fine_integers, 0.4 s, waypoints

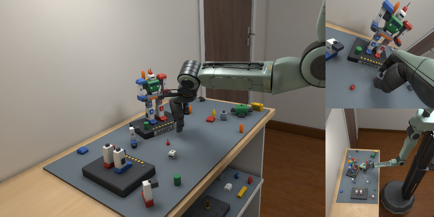R 579 0 54, 4 -3 -100, 76 -65 5, 8, tips 20 37 148, 21 76 149, 8 52 79, -13 49 71. Base. Camera 34 723 476, 60 -71 -36, -78 -62 -8
57900,-39,5413,28129,12923,341,782,2004,3714,14813,2125,7581,14928,843,5231,7901,-1327,4938,7124,0,0,0

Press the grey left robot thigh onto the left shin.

58804,6531,8628,24404,19074,458,0,2188,5494,14256,2386,5836,14343,843,5331,7601,-1327,5038,6824,2,0,-2
